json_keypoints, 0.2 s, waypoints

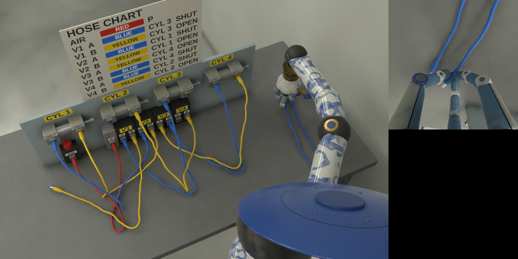R 607 -304 43, 1 0 -100, 25 97 1, 7, tips 0 -15 146, 8 7 144, -4 7 142. Base. Camera -216 439 1387, 52 -23 -82, -42 -91 -1
{"arm": {"points": [606.6, -304.7, 162.7, 603.9, -317.2, 42.6, 610.6, -291.1, 42.8], "thumb": [0.0, -15.4, 145.8], "index": [7.9, 6.7, 143.9], "middle": [-4.4, 7.4, 142.5]}, "base": [0.0, 0.0, 0.000]}

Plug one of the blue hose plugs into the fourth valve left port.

{"arm": {"points": [606.2, -304.1, 169.4, 604.3, -313.1, 49.4, 609.2, -293.7, 49.5], "thumb": [0.0, 1.2, 137.3], "index": [-6.4, -4.0, 133.7], "middle": [5.9, -3.4, 134.2]}}
